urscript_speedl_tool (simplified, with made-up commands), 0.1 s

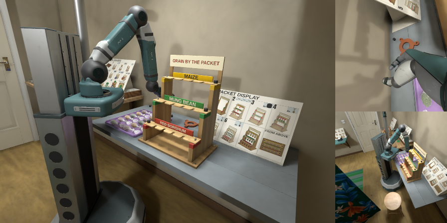R 65 281 1110, 33 19 92, 63 69 -37, 17, tips 15 24 124, 15 69 125, 6 44 74. Base. Camera 446, 1 33 95, 100 -4 0

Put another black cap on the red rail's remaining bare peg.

speedl(in_tool([-0.038, 0.019, 0.026, 0.06, -0.31, -0.45]), a=5)
rq_move(208)
set_thumb([0.000, 0.000, 0.000])
set_index([0.000, 0.000, 0.000])
set_middle([0.000, 0.000, 0.000])
set_base([0.000, 0.000, 0.00])
